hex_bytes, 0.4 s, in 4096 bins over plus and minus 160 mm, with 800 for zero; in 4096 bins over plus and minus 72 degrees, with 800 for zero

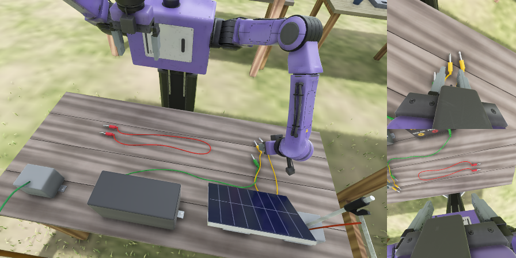R -136 350 532, 0 100 0, -99 0 14, 94. L 348 709 450, -8 84 53, 99 -1 15, 30. Base. Camera 772, 5 80 60, 100 -6 0

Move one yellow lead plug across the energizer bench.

8008008008008008000007F37FF84782780A7D5AE5800800800
